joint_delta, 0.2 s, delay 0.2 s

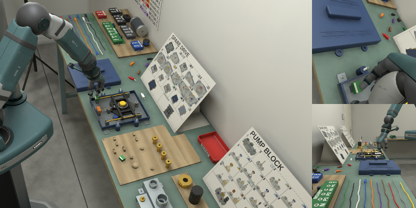R joints -93 35 111 11 0, 22 513 67, 1 -25 -97, -5 97 -25, 14, tips 15 27 124, 15 68 126, 6 44 74. Torso joints 677. Base. Camera 862 -324 1109, -38 64 -67, 79 60 12

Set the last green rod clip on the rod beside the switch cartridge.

R537461560452465502t500498500i500501499m500500500 B500500500
